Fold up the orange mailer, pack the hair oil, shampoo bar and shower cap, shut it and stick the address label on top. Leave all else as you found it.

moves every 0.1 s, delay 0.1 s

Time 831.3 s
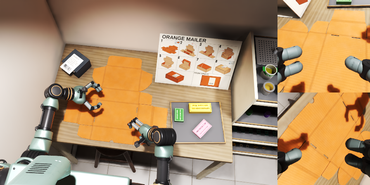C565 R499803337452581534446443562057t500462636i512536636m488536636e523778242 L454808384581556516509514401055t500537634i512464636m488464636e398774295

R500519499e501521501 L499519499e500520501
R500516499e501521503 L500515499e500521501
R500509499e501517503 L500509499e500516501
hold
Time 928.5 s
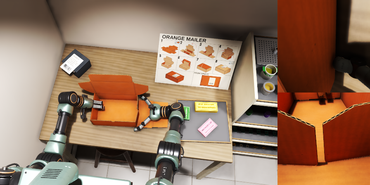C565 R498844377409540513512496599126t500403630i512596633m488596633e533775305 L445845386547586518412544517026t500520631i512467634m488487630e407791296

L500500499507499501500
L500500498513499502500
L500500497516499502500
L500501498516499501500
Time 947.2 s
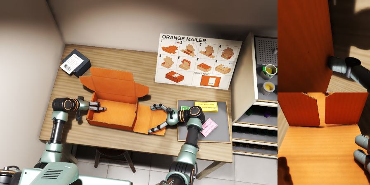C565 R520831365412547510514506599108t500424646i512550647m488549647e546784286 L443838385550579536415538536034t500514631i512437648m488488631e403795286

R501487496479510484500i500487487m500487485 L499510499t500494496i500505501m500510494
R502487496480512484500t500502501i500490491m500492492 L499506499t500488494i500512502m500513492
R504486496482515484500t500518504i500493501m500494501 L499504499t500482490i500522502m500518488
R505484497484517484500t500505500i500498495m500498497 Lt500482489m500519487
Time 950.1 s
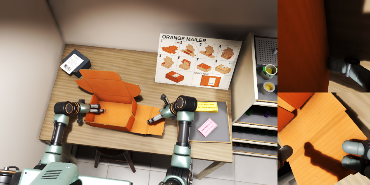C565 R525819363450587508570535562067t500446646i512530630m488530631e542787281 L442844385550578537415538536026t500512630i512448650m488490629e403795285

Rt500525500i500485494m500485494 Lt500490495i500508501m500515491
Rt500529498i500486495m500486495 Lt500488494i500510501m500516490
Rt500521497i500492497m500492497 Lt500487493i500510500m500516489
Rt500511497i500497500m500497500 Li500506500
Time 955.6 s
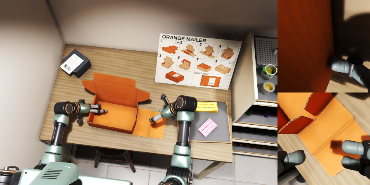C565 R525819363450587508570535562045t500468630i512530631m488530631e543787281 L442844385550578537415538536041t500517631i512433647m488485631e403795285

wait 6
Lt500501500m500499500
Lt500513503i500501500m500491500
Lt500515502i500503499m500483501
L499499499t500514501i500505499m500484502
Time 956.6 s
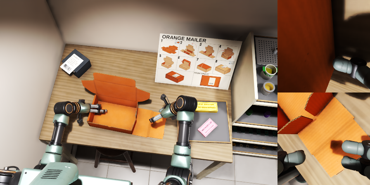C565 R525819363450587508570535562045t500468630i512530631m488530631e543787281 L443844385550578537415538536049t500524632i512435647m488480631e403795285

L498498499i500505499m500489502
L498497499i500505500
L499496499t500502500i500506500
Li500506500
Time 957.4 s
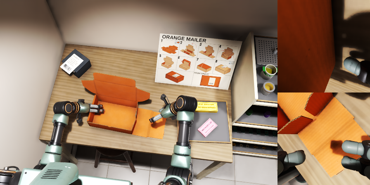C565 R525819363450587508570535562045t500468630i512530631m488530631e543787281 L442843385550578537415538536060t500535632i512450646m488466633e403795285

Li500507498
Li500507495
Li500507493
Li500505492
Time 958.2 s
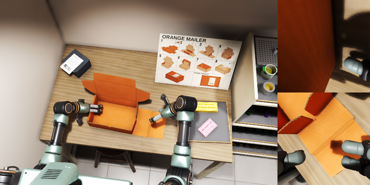C565 R525819363450587508570535562045t500468630i512530631m488530631e543787281 L442843385550578537415538536052t500535632i512465635m488467633e403795285

L499481497495501502500t500490497
L501473495488502505500m500506499
L502466497485502506500t500494499i500506499m500505499
L501462498485501504500t500497500i500502499m500502499
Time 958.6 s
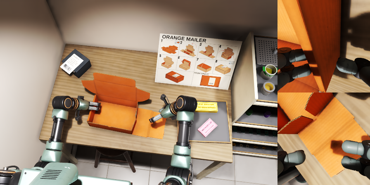C565 R524819362451587508570535562045t500468630i512530631m488530631e543787281 L442834384547584527414538533030t500524629i512476631m488478631e404794288

L500468495484494499500t500493497i500505497m500505497
L499485489481484494500t500498500i500502500m500501500
R500504497497505498500 L499496484476476492500t500498499i500505499m500505499
R502513496493513495500 L499499483473473491500t500501502i500500502m500499502
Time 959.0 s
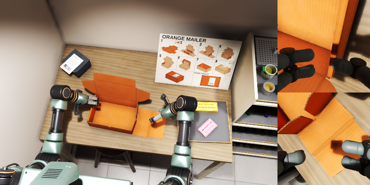C565 R525819363451587508571535561045t500468630i512530631m488530631e543787281 L443824381548587512412547508021t500519628i512481630m488482629e405791296

R504522495489521492500 L500499482471471491500t500498499i500503499m500503499
R505528493487527489500 L500499481471471493500t500501501i500499501m500498501
R506530491486532488500 L500499480469471495500
R507528489487533487500 L500499480469471496500
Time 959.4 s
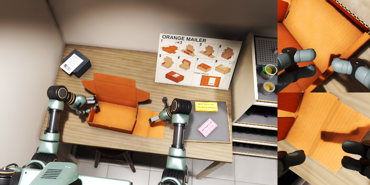C565 R527830360465593507590532528045t500468630i512530631m488530631e538790279 L443824373556583498427548452019t500519629i512482630m488483630e402792296

R508524489490529488500 L502499479468472497500
R506519491493523490500 L503499478467472498500
R504511494496515494500 L505499478467473500500
L508500477467474501500
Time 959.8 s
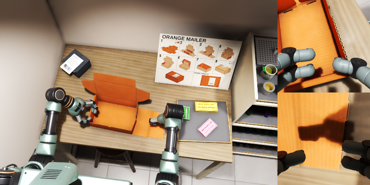C565 R530840357482598504597519487045t500468630i512530631m488530631e531792276 L444824364563576485458517411021t500520629i512481631m488481630e399792295

R500500498500501499500 L512507480474480501500
L515517485485490501500
L514520491494497501500
R500499500 L511517495
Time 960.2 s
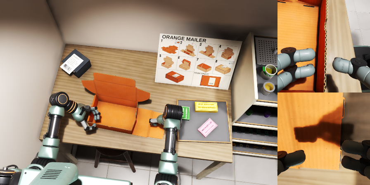C565 R531840356483599504597517484045t500468630i512530631m488530631e530793275 L450828356566571476480486403021t500520629i512481631m488481630e401793291

L509513496
L508512496
L506508497
hold
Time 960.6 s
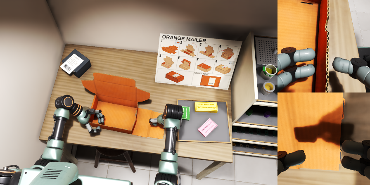C565 R531840356483599504597517484045t500468630i512530631m488530631e530793276 L454835355566571476480486403021t500520629i512481631m488481630e405794290

hold
L499499499
hold
Lt500495500i500505500m500505500
hold
Lt500495500i500505500m500505500
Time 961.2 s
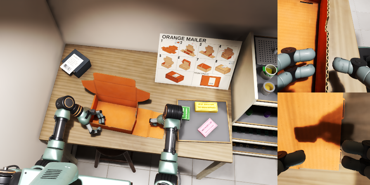C565 R531840356483599504597517484045t500468630i512530631m488530631e530793276 L454835355566571476480486403020t500519629i512482631m488482631e405794290

Lt500497500i500505500m500505500
Lt500497500i500505500m500505500
Lt500497500i500505500m500505500
Lt500497500i500505500m500505500
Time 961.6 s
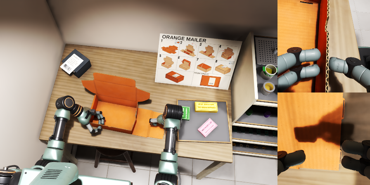C565 R531840356483599504597517484045t500468630i512530631m488530631e530793276 L454835355566571476480486403008t500514629i512489631m488489631e405794290

Lt500496500i500505500m500505500
Lt500496500i500505500m500501500
Lt500497497i500503498m500504497
Lt500490492i500507494m500509493
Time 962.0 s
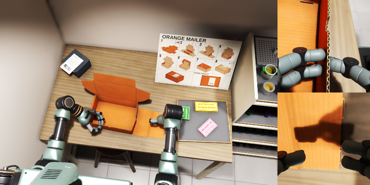C565 R531840356483599504597517484045t500468630i512530631m488530631e530793276 L454835355566571476480486403001t500511630i512494631m488492631e405794290

Lt500484487i500512490m500515490
Lt500484487i500512491m500515490
Lt500483488i500513492m500516491
R499501499
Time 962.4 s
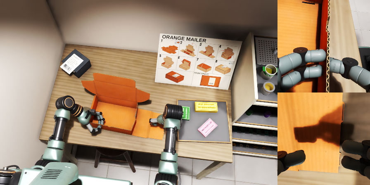C565 R531840356483599504597517484045t500468630i512530631m488530631e530793276 L454835355566571476480486403000t500510628i512495629m488493630e405794289

R500510499
R500517499 L500500499i500514491
R499517499 L500502499
R499513500 L500504499
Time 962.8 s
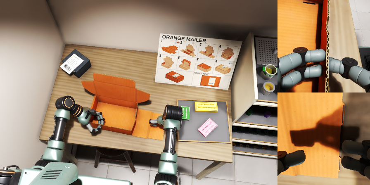C565 R531844356483599504597517484045t500468630i512530631m488530631e530793275 L454835355566571477480487403000t500509629i512495630m488493630e405794289

R499506500
R498501500
R496499501
R494499501
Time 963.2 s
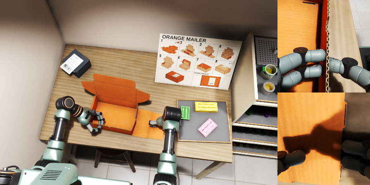C565 R530848356483599504597517484045t500468630i512530631m488530631e529793275 L454835355566571477480487403000t500509629i512495630m488493630e405794289

R492499502
R491499502
R491499501
R492499501i500495499
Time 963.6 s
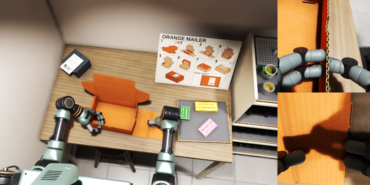C565 R529848357484599504597516484049t500468630i512534631m488534631e527793276 L454835355566571477480487403000t500509629i512495630m488493630e405794290

R493498500i500493499m500494499
R494496500i500491498m500493499
R495494500500500502500i500490498m500491498
R495493500i500489498m500490498
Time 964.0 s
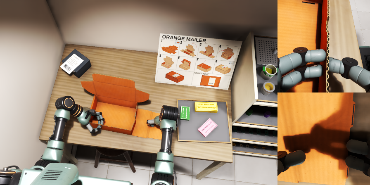C565 R528847357484599504597516484051t500468630i512536632m488536632e526793276 L454835355566571477480487403000t500509629i512495630m488493630e405794290

R494490500500500502500i500488497m500490498
R492486500500500503500i500488497m500489498
R489482500501500504500i500488496m500489497
R487479501501500505500i500491497m500491497
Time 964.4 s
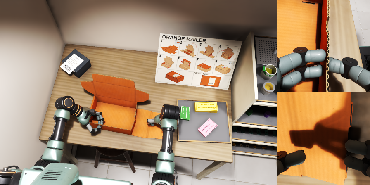C565 R527843357482598504597518483047t500468630i512533631m488533631e527793277 L453835355566572477480487403000t500509629i512495630m488493630e405794290

R487476502501500505500i500502501m500502500
R486478503501500504500i500506502m500505501
R490487502m500505502
Rm500503501
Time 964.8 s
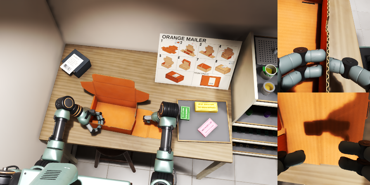C565 R521834358476597506595525484042t500468630i512527630m488527630e526793278 L454835355566571477480487403000t500510629i512495630m488493630e405794290

hold
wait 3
R501499500
hold
Li500513492m500515490
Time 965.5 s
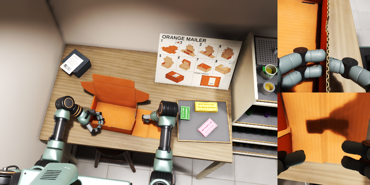C565 R520833359475597506595525484045t500468630i512530630m488530631e526793278 L454835355566571477480487403000t500509629i512495630m488493630e405794290

hold
hold
R515509495499499497500
R527520492498499493500
R526528492498499494500
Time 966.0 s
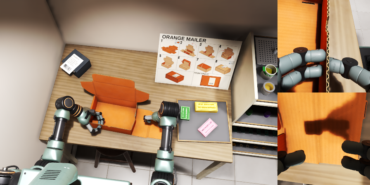C565 R525836357479598504596522484045t500468630i512530630m488530631e527793278 L454835355566571477480487403000t500509629i512495630m488493630e405794290

R516530495500500497500
R508525497500500498500
R501516498
R498506500
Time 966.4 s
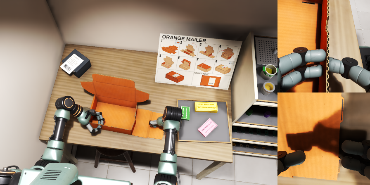C565 R531847356483598503597517484045t500468630i512530630m488530631e530793275 L454835355566571477480487403000t500509629i512495630m488493630e405794290

hold
hold
R500499501
R500499503
R500500502
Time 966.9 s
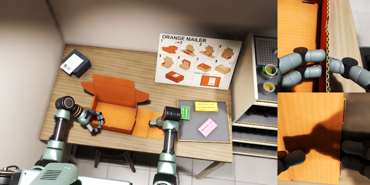C565 R530848356483599503597517484045t500468630i512530630m488530631e529793275 L454835355566571477480487403000t500509629i512495630m488493630e405794290

R500501500
hold
hold
R499501500
Rm500501500
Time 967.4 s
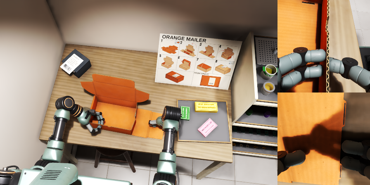C565 R530848357483599503597517484045t500468630i512530630m488530630e529793276 L454835355566571477480487403000t500509629i512495630m488493630e405794290

R497501500
R494501500
R492501501
R491501501m500500501
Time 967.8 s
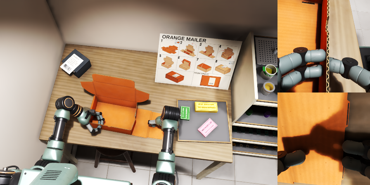C565 R529848357484599503597516484046t500468630i512532630m488531630e528793276 L454835355566571477480487403000t500509628i512495630m488493630e405794290

R491501501i500498501
R492500501
R493500501i500495500m500496500
R493498500i500493500m500494500
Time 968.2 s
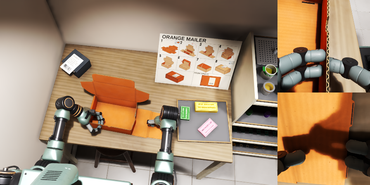C565 R528848357485599503597516484050t500468630i512536631m488535631e526793277 L454835355566571477480487403000t500509628i512495630m488493630e405794290

R494496500501499502500i500492499m500493499
R494493500501499503500i500491499m500492499
R494489500i500489498m500491498
R493486500500500503500i500488497m500490498 Li500512493m500516489
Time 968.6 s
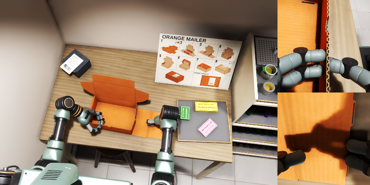C565 R528846357483598504597517485050t500468630i512536632m488535632e527793276 L454835355566571477480487403000t500510628i512495629m488493630e405794290

R490482501500500504500i500488497m500489497
R487478502501500505500i500487496m500489497
R481476503501500506500i500487496m500488497
R484478503501500504500i500501500m500501500
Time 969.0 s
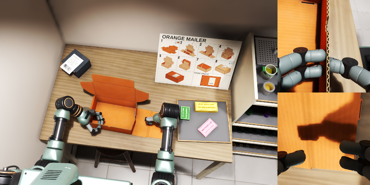C565 R524838358478597505596522485040t500468630i512525629m488526630e527793277 L454835355566571477480487403000t500510628i512495630m488493630e405794290

R490486502501500503500i500506502m500505501
hold
hold
Ri500502500
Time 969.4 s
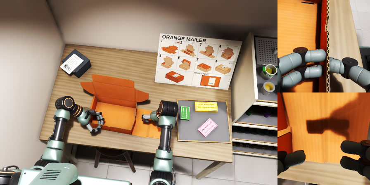C565 R520833359475597505595526485044t500468630i512529631m488529630e526793278 L454835355566571477480487403000t500510628i512495630m488493630e405794289

R503501499500500499500m500501500
R515509497499499496500
R528519495498499493500
R527527495498499494500
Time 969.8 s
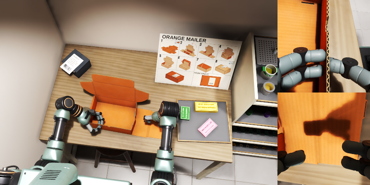C565 R524836358478598504596522485045t500468630i512531631m488530630e527793278 L454835355566571477480487403000t500510628i512495630m488493630e405794289

R517530496499499497500
R508526498
R502516499
R499508500
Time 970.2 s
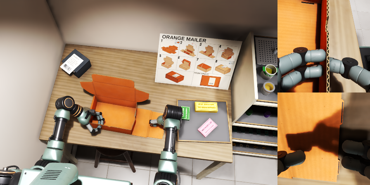C565 R531848357482598502597518486045t500468630i512531630m488530630e530792277 L454835355566571477480487403000t500510628i512495630m488493630e405794289

R498503500500500499500
R495501500
R493501501i500500501m500501501
R492501501
